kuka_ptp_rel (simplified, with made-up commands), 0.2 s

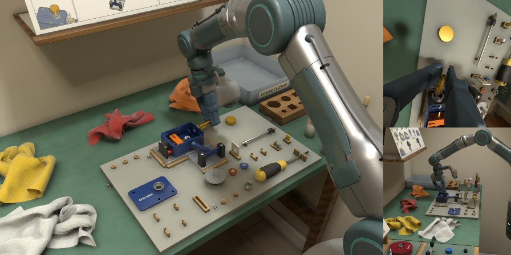R joints 15 50 73 -9 71 -92, 616 -193 62, -27 -8 -96, -95 17 25, 11. Torso joints 113. Base. Camera 13 436 695, 59 -53 -60, -66 -75 0

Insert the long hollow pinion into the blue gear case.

PTP_REL {A1 -0.34, A2 -0.15, A3 0.37, A4 0.08, A5 -0.18, A6 0.33}
GRIP(7.1)
